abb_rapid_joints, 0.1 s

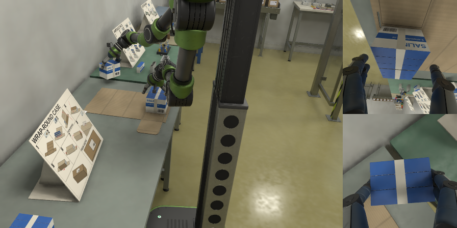R joints 57 40 38 49 -73 50, 531 -739 114, 36 -30 -88, -65 -76 0, 105, tips 0 -59 146, 12 63 147, -12 63 147. L joints -82 14 78 -37 -60 -86, 205 -366 111, -7 -47 -88, 99 -14 0, 126, tips 0 75 146, 12 -74 147, -12 -74 147. Torso joints 794. Base. Camera 156 1288 908, -2 -87 -49, -100 -1 6
T_ROB_R: MoveAbsJ [57.1,39.9,38.0,48.7,-72.8,49.6], vmax, fine, tool0;
T_ROB_R: g_MoveTo 104.9;
T_ROB_R: Set_thumb [0.0,-59.3,146.0];
T_ROB_R: Set_index [11.5,62.6,146.9];
T_ROB_R: Set_middle [-11.5,62.8,146.9];
T_ROB_L: MoveAbsJ [-81.7,14.4,77.9,-36.6,-59.7,-86.4], vmax, fine, tool0;
T_ROB_L: g_MoveTo 126.1;
T_ROB_L: Set_thumb [0.0,75.3,145.8];
T_ROB_L: Set_index [11.5,-74.1,146.5];
T_ROB_L: Set_middle [-11.5,-73.5,147.1];
Set_torso [794.3];
Set_base [0.0,0.0,0.0];

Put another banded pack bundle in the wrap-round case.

T_ROB_R: MoveAbsJ [57.3,36.4,44.5,48.0,-73.9,52.9], vmax, fine, tool0;
T_ROB_R: g_MoveTo 90.1;
T_ROB_R: Set_thumb [0.0,-23.7,145.2];
T_ROB_R: Set_index [11.5,28.8,147.2];
T_ROB_R: Set_middle [-11.5,32.9,148.2];
T_ROB_L: MoveAbsJ [-82.3,9.1,91.1,-37.9,-69.9,-83.7], vmax, fine, tool0;
T_ROB_L: Set_thumb [0.0,75.4,145.7];
T_ROB_L: Set_index [11.5,-73.9,146.6];
T_ROB_L: Set_middle [-11.5,-73.5,147.2];
Set_base [0.2,0.1,0.0];
